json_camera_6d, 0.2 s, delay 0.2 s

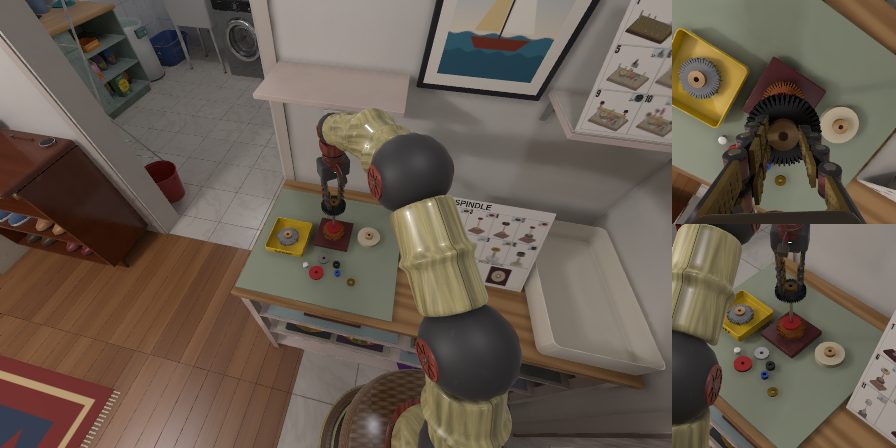R -8 -83 956, 0 61 80, 93 -29 22, 31. Camera 1769, 0 -60 -80
{"arm": {"position": [-0.008, -0.083, 0.956], "rotation": [-0.365, -0.741, 0.564, 0.931, -0.292, 0.218], "gripper": 0.031}}

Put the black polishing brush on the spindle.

{"arm": {"position": [-0.008, -0.076, 0.965], "rotation": [-0.364, -0.742, 0.562, 0.931, -0.303, 0.203], "gripper": 0.021}}
